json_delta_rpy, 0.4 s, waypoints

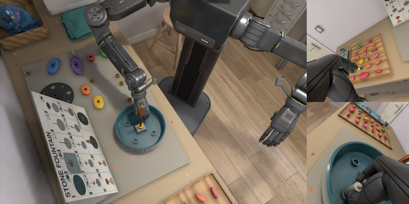R 466 -8 60, -10 4 -99, 68 74 -4, 6, tips 13 25 104, 13 48 105, 5 38 53, -8 35 48, -18 34 43. L 379 425 324, 0 0 -100, -100 0 0, 81, tips 13 10 103, 18 -89 104, 3 -90 105, -11 -90 102, -24 -88 86. Base. Camera 884 227 1068, -43 -21 -88, -55 83 7

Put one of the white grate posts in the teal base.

{"right": {"position": {"x": 0.0, "y": 0.1, "z": -1.1}, "grip": 0.00, "thumb": {"thumb_x": 1.0, "thumb_y": 12.3, "thumb_z": -3.4}, "index": {"index_x": 2.1, "index_y": -12.9, "index_z": -4.4}, "middle": {"middle_x": -0.1, "middle_y": -0.6, "middle_z": 0.5}, "ring": {"ring_x": -0.1, "ring_y": -0.4, "ring_z": 0.3}, "little": {"little_x": 0.5, "little_y": -0.5, "little_z": 0.5}}, "left": {"position": {"x": 0.3, "y": 0.4, "z": -0.3}, "rotation": {"roll": 0.1, "pitch": 0.0, "yaw": 0.0}}}
